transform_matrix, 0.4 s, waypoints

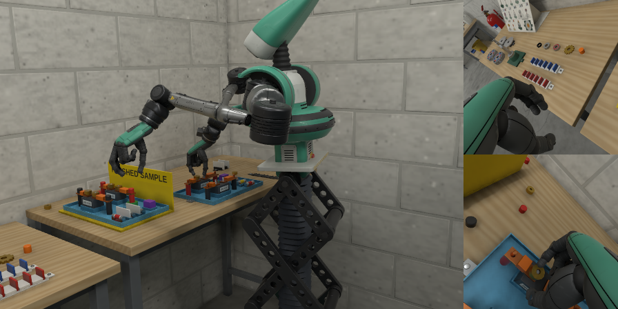R 363 -8 90, -9 2 -100, 99 -11 -9, 21, tips 15 21 124, 16 70 125, 6 44 74, -10 40 66, -21 39 59. L 312 500 224, 0 0 -100, -71 -71 0, 36, tips 15 -21 125, 23 -72 126, 7 -72 126, -10 -40 66, -22 -39 59. Base. Camera -405 1478 502, 38 -90 -20, -92 -38 -3
right matrix: 0.113 0.990 -0.089 0.363 0.994 -0.111 0.023 -0.008 0.013 -0.091 -0.996 0.090; gripper: 0.021; thumb: 0.015 0.021 0.124; index: 0.016 0.070 0.125; middle: 0.006 0.044 0.074; ring: -0.010 0.040 0.066; little: -0.021 0.039 0.059
left matrix: 0.706 -0.708 -0.002 0.312 -0.708 -0.706 -0.003 0.500 0.001 0.004 -1.000 0.224; gripper: 0.036; thumb: 0.015 -0.021 0.125; index: 0.023 -0.072 0.126; middle: 0.007 -0.072 0.126; ring: -0.010 -0.040 0.066; little: -0.022 -0.039 0.059
base: 0.000 0.000 0.000

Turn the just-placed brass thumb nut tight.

right matrix: 0.849 0.526 -0.053 0.361 0.528 -0.844 0.093 -0.004 0.005 -0.107 -0.994 0.088; gripper: 0.023; thumb: 0.015 0.020 0.124; index: 0.015 0.073 0.125; little: -0.021 0.040 0.059
left matrix: 0.706 -0.708 -0.004 0.313 -0.708 -0.706 -0.002 0.499 -0.001 0.004 -1.000 0.224; middle: 0.007 -0.073 0.126; ring: -0.010 -0.040 0.065; little: -0.022 -0.039 0.060
